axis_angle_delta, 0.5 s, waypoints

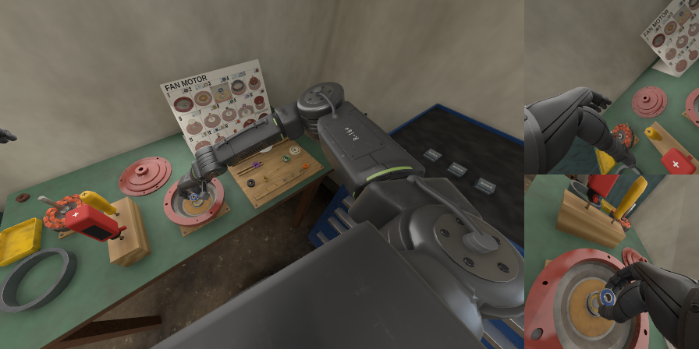R 488 35 46, 0 0 -100, 55 83 0, 26, tips 13 21 104, 20 60 105, 5 59 105, -9 36 46, -18 35 42. L 502 271 351, 0 0 -100, -100 0 0, 81, tips 13 10 103, 18 -89 104, 3 -90 105, -11 -90 102, -24 -88 86. Base. Camera 120 -33 566, 53 -27 -80, -46 -89 0

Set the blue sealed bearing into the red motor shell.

right position: -0.1 0.0 -2.0; gripper: 1.1; thumb: 0.1 1.1 -0.2; index: -0.1 -0.6 -0.1; middle: 0.0 -0.6 -0.1; ring: 0.0 -0.1 0.1; little: 0.0 0.0 0.0
left position: 0.0 0.0 0.0; rotation: 1.00 0.01 -0.01 0.1
base: 0.0 0.0 0.0
